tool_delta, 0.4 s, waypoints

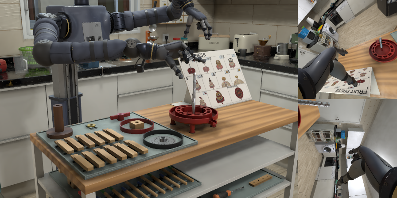R 150 209 1156, 68 46 -56, 73 -38 57, 72, tips 15 -12 123, 16 105 124, 6 44 75, -10 40 66, -21 39 60. L 221 138 1581, 0 100 0, -81 0 59, 96, tips 15 12 123, 24 -105 124, 6 -106 125, -10 -40 66, -21 -39 60. Base. Camera 499, 0 27 96, 100 0 0

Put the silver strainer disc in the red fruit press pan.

R553475506526555531499t500500500i500500500m500500501r500500500l500500500 L500499500t500500500i499500500m500500500r500500500l501500500 B500500500
